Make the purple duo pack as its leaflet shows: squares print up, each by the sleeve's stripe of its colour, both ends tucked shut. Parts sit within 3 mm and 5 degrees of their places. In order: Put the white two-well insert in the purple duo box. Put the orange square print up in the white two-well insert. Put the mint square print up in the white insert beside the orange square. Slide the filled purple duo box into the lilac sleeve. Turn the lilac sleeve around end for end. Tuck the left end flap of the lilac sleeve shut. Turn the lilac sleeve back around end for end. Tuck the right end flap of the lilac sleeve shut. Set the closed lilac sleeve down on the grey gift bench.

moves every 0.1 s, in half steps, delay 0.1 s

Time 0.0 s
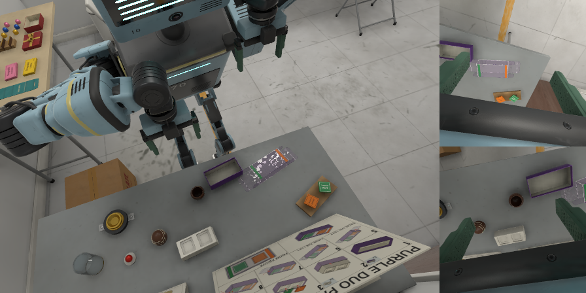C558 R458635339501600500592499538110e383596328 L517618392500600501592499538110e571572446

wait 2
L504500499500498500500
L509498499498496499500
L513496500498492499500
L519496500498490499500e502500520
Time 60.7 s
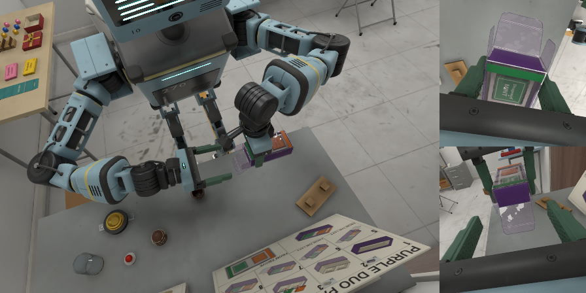C558 R491646330595514528529499404088e363647328 L511653336501600500472501596062e563614390

R514502503
R527504507499500502500
R542506512501500503500
R550506515501500503500
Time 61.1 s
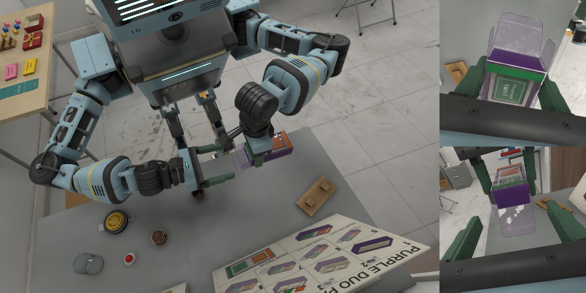C558 R494647330595514528529499404088e365647327 L511653336501600499472501596062e563614390

R544506513501500503500
R531504508501500503500
R515502505
hold
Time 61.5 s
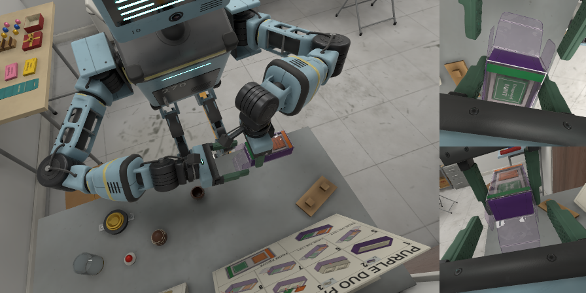C558 R503648333595516529529501404088e374645325 L511653336501600499472501596062e563614390

hold
R498500499499500502460
R500500500499500502460
R500500500500500500460
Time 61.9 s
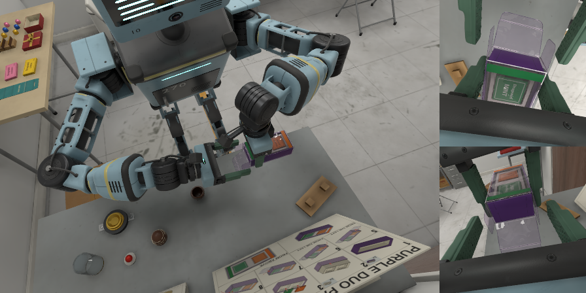C558 R503648333594516528529501404086e374644324 L511653336501600499472501596062e563614390

R500502500500500500460
R500500500500500500490
R500500500500500500478
hold
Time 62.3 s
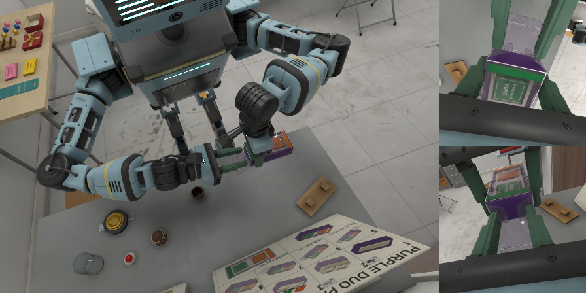C558 R503648333594517528529501404031e374644324 L511653336501600499472501596062e563614390

hold
hold
hold
hold
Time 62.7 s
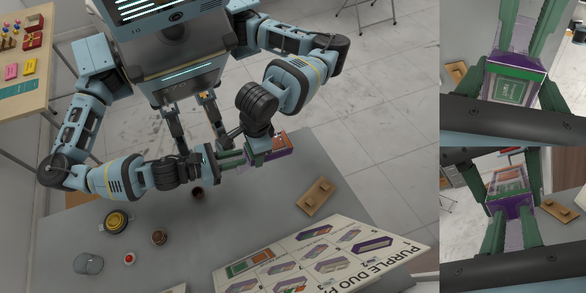C558 R503648333594517528529501404020e374644324 L511653336501600499472501596062e563614390

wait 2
R504500501
R508500503
hold
R496500499
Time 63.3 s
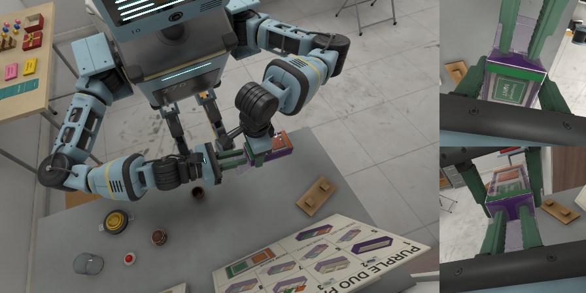C558 R504648334594517529529501404020e375644324 L511653336501600499472501596062e563614390

R472500490
R448502484
R444512485501500496500
R455526489503500492500
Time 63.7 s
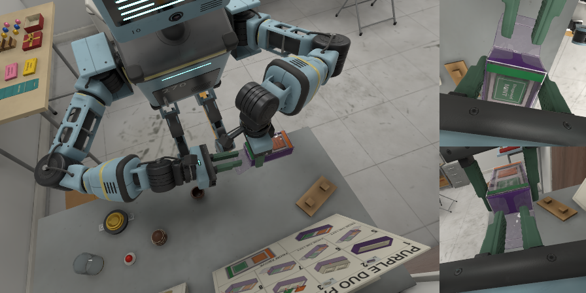C558 R498648332594517528528501404020e370646326 L511653336501600499472501596062e563614390

R479552495505500487500 L500500500
R497570501505498485500
R509572505504500489500
R516558508503500492500
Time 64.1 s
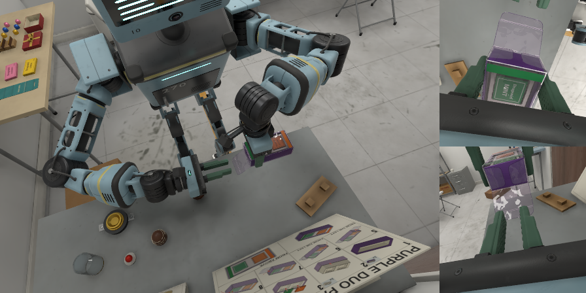C558 R493659330595508529529501404020e365661332 L511653336501600499472501596062e563614390

R526532509
R535510510e530504493
R533498509e525492488
R523496508e518492491
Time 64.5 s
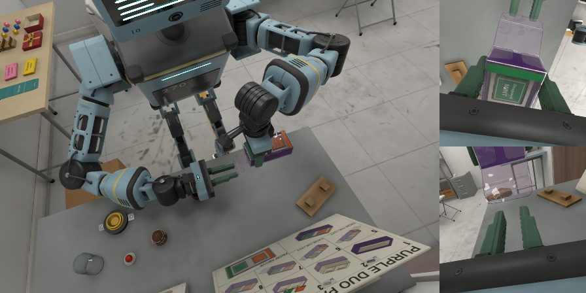C558 R498667332596504529529501404020e370668335 L511653336501600499472501596062e563614390

R508492503
R499486497
R489484496
R483478494
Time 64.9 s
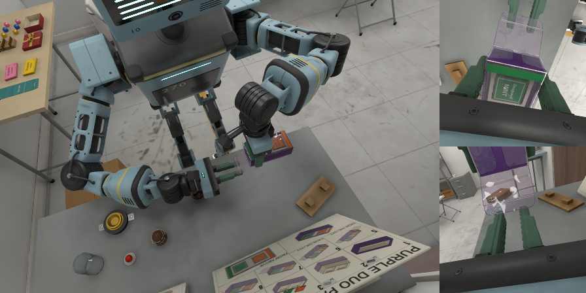C558 R501665333596504529529501404020e372667333 L511653336501600499472501596062e563614390

R481472494499500504500
R483468494497500508500
R489466496496500511500
R494466498495500515500
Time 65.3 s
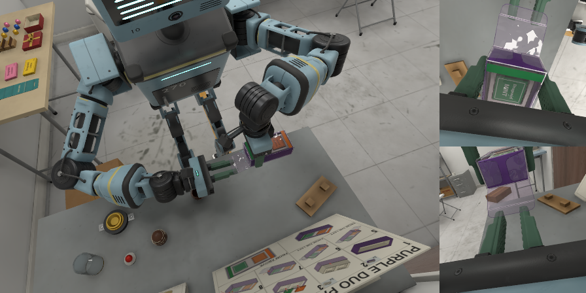C558 R497659331596507529529502404020e369660331 L511653336501600499472501596062e563614390

R496478499
hold
hold
R501500498
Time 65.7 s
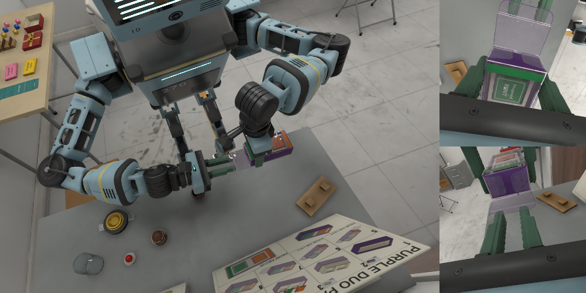C558 R496654331595514528529501404020e367651328 L511653336501600499472501596062e563614390

R501498498499500502500
R504488501497500509500
R506476502495500515500
R512468502495500513500
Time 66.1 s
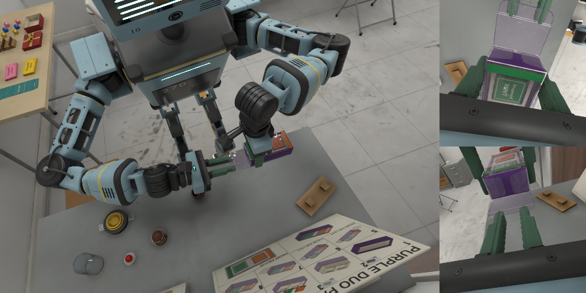C558 R496653331594518528529501404020e368648327 L510653336501600499472501596062e563614390

R518464504497500509500
R523460506
R528458505
R527464507
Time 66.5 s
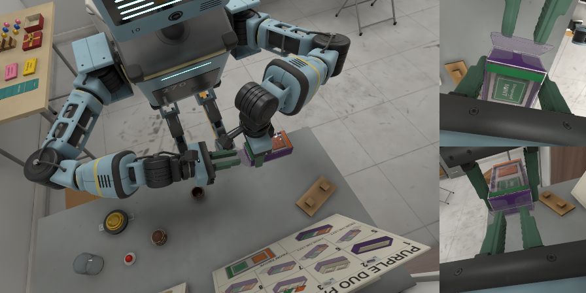C558 R500645332593525528529501404020e372636324 L511653336501600499472501596062e563614390

R527468507
R525478507
R523488506e523480495
R523498508e525486496
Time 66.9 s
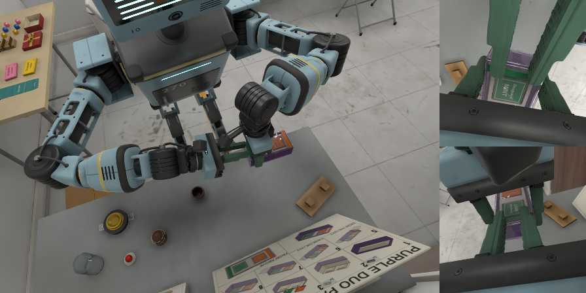C558 R506638334593525528529501404020e378631322 L511653336501600499472501596062e563614390

R521504507e520494496
R504506501e504502499
R487504495e489506502
R479502493e480508504
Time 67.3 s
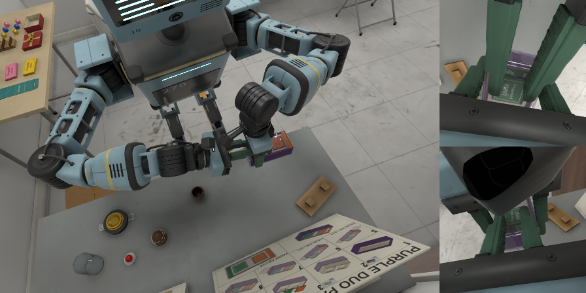C558 R509639335593525528529501404020e380629321 L511653336501600499472501596062e563614390

R479502495e480508504
R480504495e480508504
R482502496501500498500e482514504
R492496497505500487500e490540505
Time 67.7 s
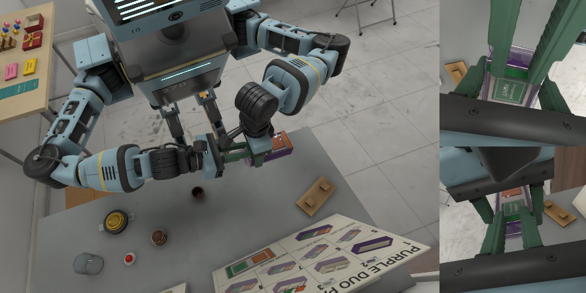C558 R505639334593525528528501404020e377631322 L511653336501600499472501596062e563614390

R502490501508500475500e497566508
R509490503510500472500e507584511 L500500500
R513492505508500469500e513594517
R513496505510500465500e519606525
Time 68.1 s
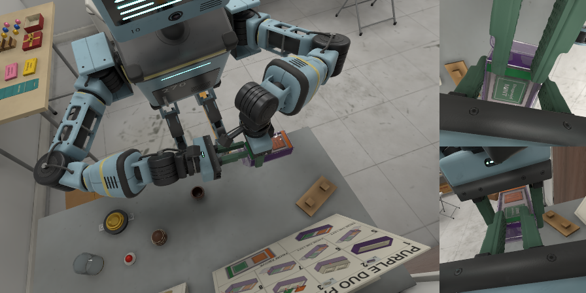C558 R505638334595510529529501404020e376643324 L511653336501600499472501596062e563614390

R509498503510500465500e526614536
R504504501509500467500
R500506500507500473500
R498512499505502485500
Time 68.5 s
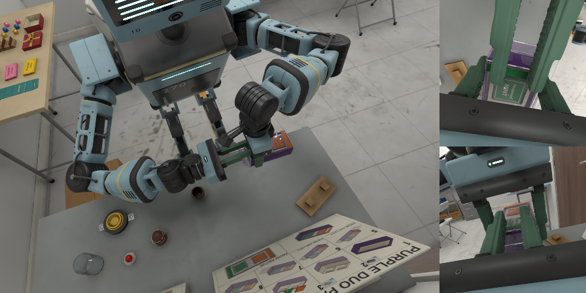C558 R506638334594484529529501404020e381667331 L511653336501600499472501596062e563614390

R497512501
R497508501501500498500
hold
R496498499
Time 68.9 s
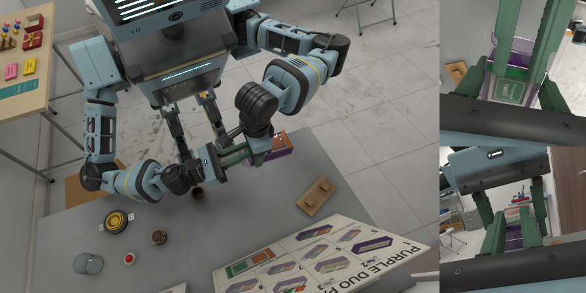C558 R506640334593476527528501404020e382675336 L510653336501600499472501596062e563614390

R487494495
R469500492
R458508488
R469508492
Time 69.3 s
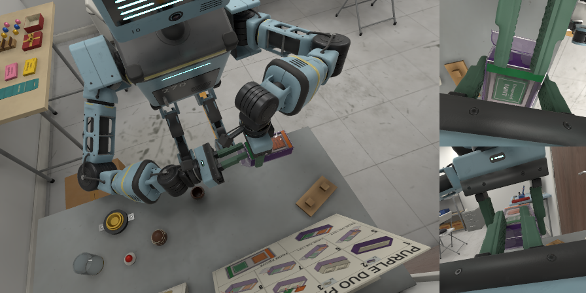C558 R503639333593476528529501404020e379675336 L511653336501600499472501596062e563614390

hold
hold
hold
R492510497497500508500
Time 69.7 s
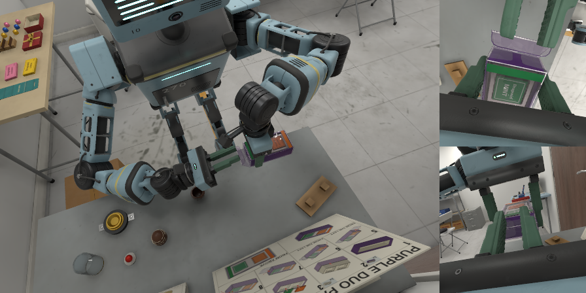C558 R499640332593476528529501404020e376675338 L511653336501600499472501596062e563614390

R487520495497500516500
R500518500495500521500
R519514506492498525500
R525506507493498521500
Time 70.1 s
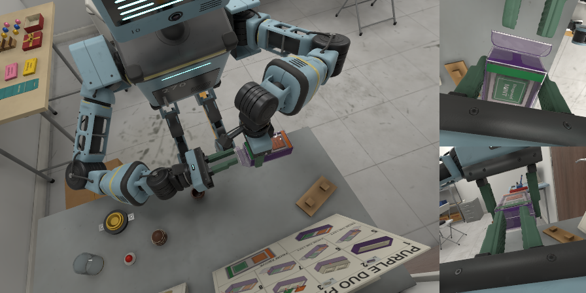C558 R498643332595487528529501404020e372669334 L510653336501600499472501596062e563614390

R522502503497500516500
R518500504
R513500505
R511502504
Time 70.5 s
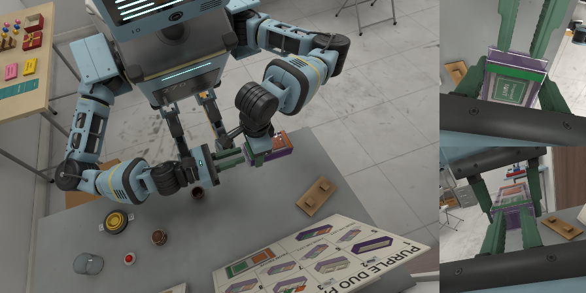C558 R503644333596499529529501404020e375659329 L511653336501600499472501596062e563614390

R509500503
R506500502
R504500501
hold
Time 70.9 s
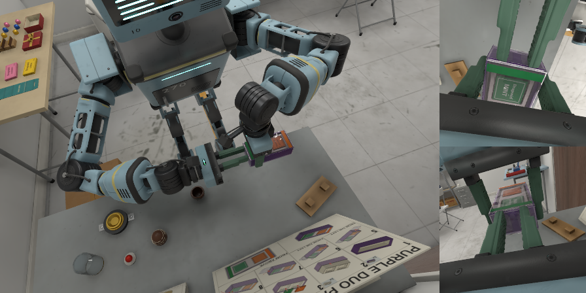C558 R505644334596499529529502404020e377659328 L511653336501600499472501596062e563614390

hold
R462498489495500513540
R421496477491500526540 L498502499
R403490469490500530540 L501522503
